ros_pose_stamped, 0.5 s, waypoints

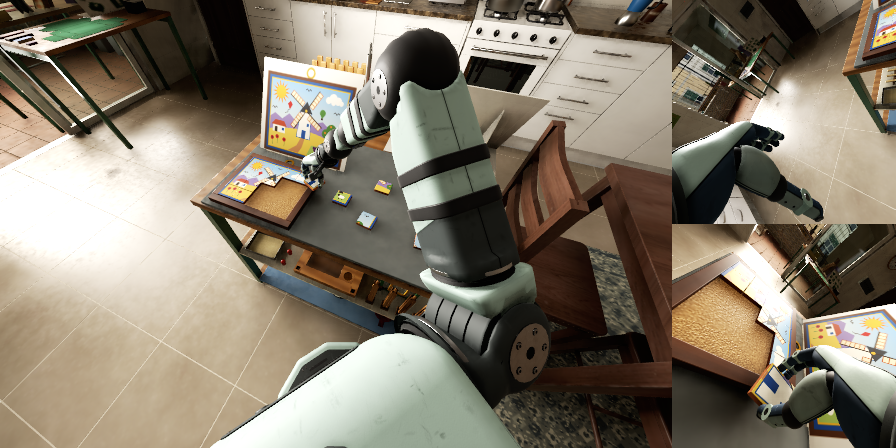R 601 -236 73, 0 1 -100, 98 22 0, 45, tips 13 10 104, 20 68 106, 5 68 105, -8 35 47. L 453 380 261, 0 0 -100, -99 -15 0, 81, tips 13 10 103, 18 -89 104, 3 -89 105, -11 -90 102. Base. Head -30 55. Camera 116 -35 576, 49 -29 -82, -50 -87 0
right_pose: {position: {x: 0.6011, y: -0.2356, z: 0.0726}, orientation: {x: -0.625, y: -0.781, z: -0.003, w: 0.005}}
right_gripper: {position: 0.0454}
right_thumb: {thumb_x: 0.0125, thumb_y: 0.0100, thumb_z: 0.1045}
right_index: {index_x: 0.0199, index_y: 0.0682, index_z: 0.1056}
right_middle: {middle_x: 0.0052, middle_y: 0.0680, middle_z: 0.1052}
right_ring: {ring_x: -0.0085, ring_y: 0.0354, ring_z: 0.0467}
left_pose: {position: {x: 0.4533, y: 0.3798, z: 0.2606}, orientation: {x: -0.759, y: 0.651, z: 0.001, w: 0.002}}
left_gripper: {position: 0.0806}
left_thumb: {thumb_x: 0.0126, thumb_y: 0.0103, thumb_z: 0.1033}
left_index: {index_x: 0.0177, index_y: -0.0890, index_z: 0.1043}
left_middle: {middle_x: 0.0034, middle_y: -0.0895, middle_z: 0.1053}
left_ring: {ring_x: -0.0105, ring_y: -0.0901, ring_z: 0.1021}
base: {forward: 0.0000, left: 0.0000, turn_left: 0.000}
head: {pan: -0.525, tilt: 0.960}

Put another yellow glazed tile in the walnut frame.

right_pose: {position: {x: 0.6586, y: -0.1193, z: 0.0679}, orientation: {x: -0.486, y: -0.874, z: -0.004, w: 0.006}}
right_gripper: {position: 0.0308}
right_thumb: {thumb_x: 0.0129, thumb_y: 0.0239, thumb_z: 0.1024}
right_index: {index_x: 0.0198, index_y: 0.0615, index_z: 0.1044}
right_middle: {middle_x: 0.0050, middle_y: 0.0604, middle_z: 0.1033}
right_ring: {ring_x: -0.0084, ring_y: 0.0350, ring_z: 0.0471}
left_pose: {position: {x: 0.4534, y: 0.3800, z: 0.2605}, orientation: {x: -0.759, y: 0.651, z: 0.001, w: 0.002}}
base: {forward: 0.0001, left: 0.0001, turn_left: 0.000}
